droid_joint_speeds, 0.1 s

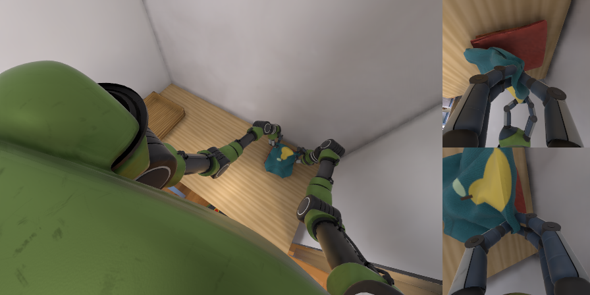R joints 1 27 58 17 -98 -5, 667 -154 161, 46 30 -84, 89 -10 45, 0, tips 0 -12 144, 12 6 146, -12 2 146. L joints -13 23 59 38 -35 164, 663 -16 161, 6 -46 -89, 95 -24 19, 1, tips 0 11 144, 12 -7 146, -12 -8 146. Torso joints 821. Base. Camera 88 34 1006, 38 25 -89, 55 -84 0

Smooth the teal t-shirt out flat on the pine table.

[-0.04, 0.09, -0.17, -0.05, 0.16, 0.15, 1.00, 0.000, 0.000, 0.000, 0.000, 0.000, 0.000, 0.000, 0.000, 0.000, 0.00, 0.15, -0.27, 0.02, 0.14, -0.01, 1.00, 0.000, 0.000, 0.000, 0.000, 0.000, 0.000, 0.000, 0.000, 0.000, 0.000, 0.000, 0.000, 0.00]
